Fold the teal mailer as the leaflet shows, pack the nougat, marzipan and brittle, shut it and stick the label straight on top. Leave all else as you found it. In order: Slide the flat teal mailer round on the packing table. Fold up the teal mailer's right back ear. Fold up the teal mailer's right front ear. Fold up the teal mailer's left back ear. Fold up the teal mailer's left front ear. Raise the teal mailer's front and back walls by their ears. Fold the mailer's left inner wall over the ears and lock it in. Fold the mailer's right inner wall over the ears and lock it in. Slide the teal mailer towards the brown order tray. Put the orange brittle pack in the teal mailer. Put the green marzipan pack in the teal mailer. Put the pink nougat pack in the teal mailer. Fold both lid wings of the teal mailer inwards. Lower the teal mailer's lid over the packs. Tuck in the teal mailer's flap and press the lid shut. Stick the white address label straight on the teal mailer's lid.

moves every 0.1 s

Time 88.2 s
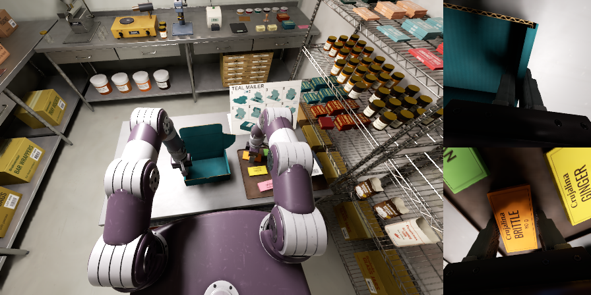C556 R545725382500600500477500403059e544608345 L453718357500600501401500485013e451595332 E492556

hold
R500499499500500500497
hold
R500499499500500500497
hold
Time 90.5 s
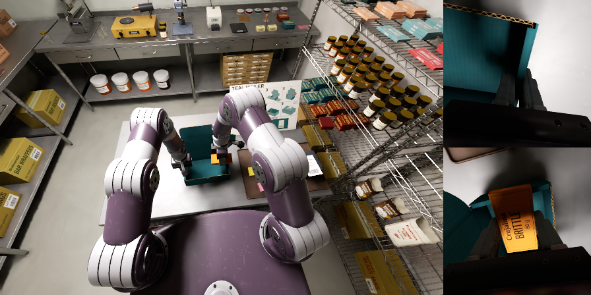C556 R498698364501600500509500400053e514580331 L453718357500600501401500485013e452595332 E492556

R452522491500492501500
R469537498500495501500
R487548503500498501500
R497543503
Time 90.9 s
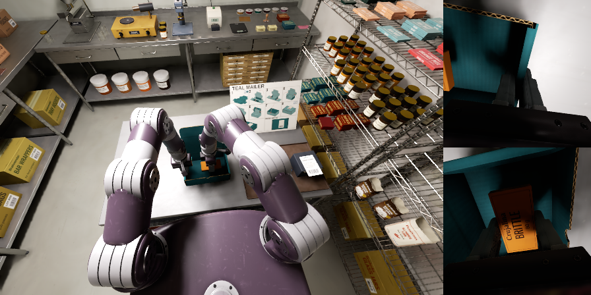C556 R487715363501600499515499401053e504595332 L454718357500600501401500485013e452595332 E492556

R500532502
R500521501
R500514499501500501513
R500506499
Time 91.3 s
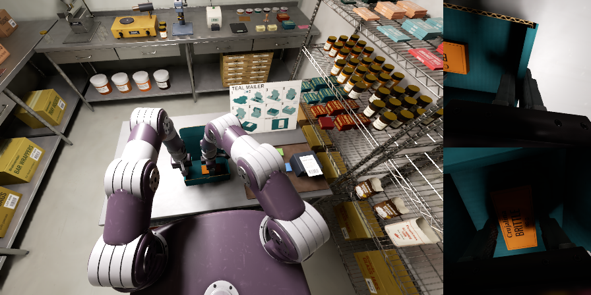C556 R487724364500600500515500401066e504605333 L453718357500600500401500485013e452595332 E492556

R501502499500500500500
hold
hold
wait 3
R501498498
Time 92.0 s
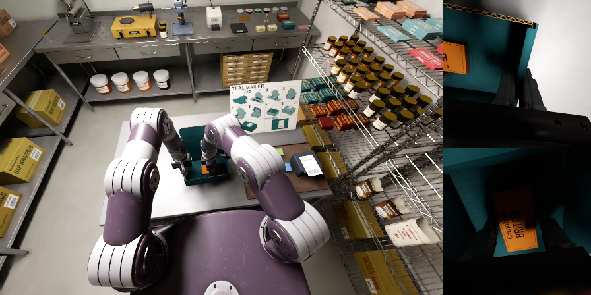C556 R487724364500600500515500401066e504606334 L453718357500600501401500485013e452595332 E492556

hold
hold
R500499499
hold
R501497499500500500497
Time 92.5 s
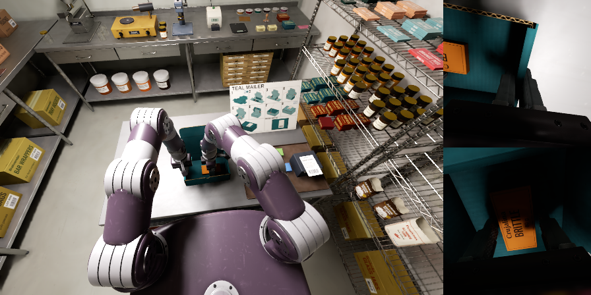C556 R487724364500600500515500401065e504606333 L453718357500600500401500485013e452595332 E492556

R501485497500500500496
R501471496
R502456494
R506448493
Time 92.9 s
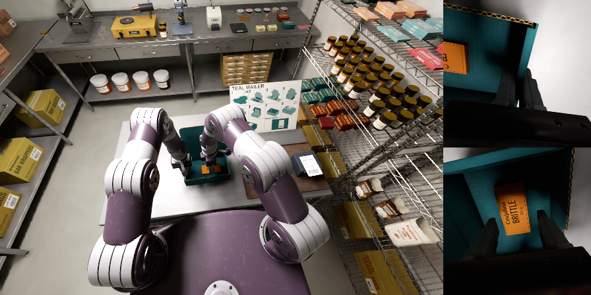C556 R488709362500600500515500401062e504594332 L453718357500600501401500485013e452595332 E492556

R524458499500501500500
R545475506500502500497
R557489510
R561497512499502499500
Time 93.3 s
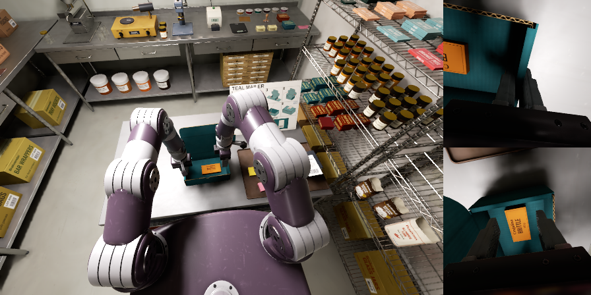C556 R507700365499600500513500401059e516581332 L453718357500600500401500485013e451595332 E492556

R562500513499502499500
R562501512500502499500
R561501512500503499500
R561500513
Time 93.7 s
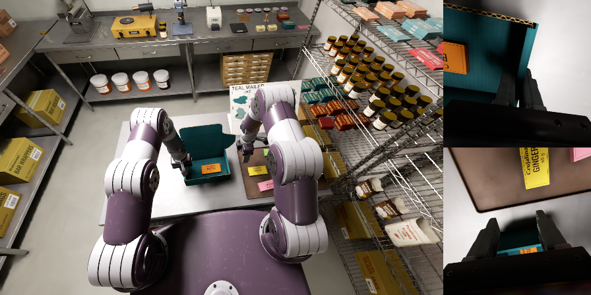C556 R534700370499600499510500400059e534581337 L453718357500600500401500485013e451595332 E492556

R560500517500502499500
R559500522501502499500
R558501524501502499500
R557501526500502499500
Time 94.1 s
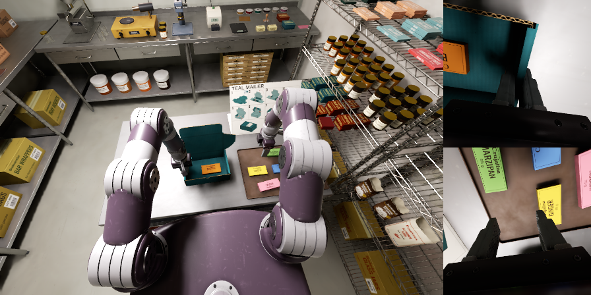C556 R556700378499600500507500400059e551586339 L453718357500600500401500485013e451595332 E492556

R554500526500503499500
R550500523
R538500517501501499500
R524500511501501499500
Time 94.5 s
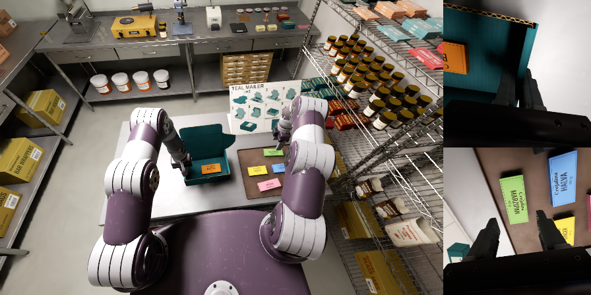C556 R578701389499600500504500400059e562595340 L453718357500600500401500485013e451595331 E492556

R512499505
hold
hold
hold
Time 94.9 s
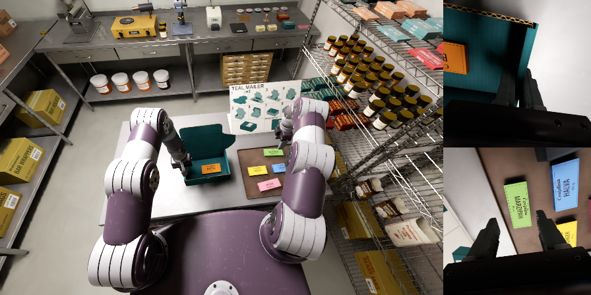C556 R580701390500600500504500400059e564596341 L453718357500600500401500485013e451595332 E492556

hold
hold
hold
R498498499
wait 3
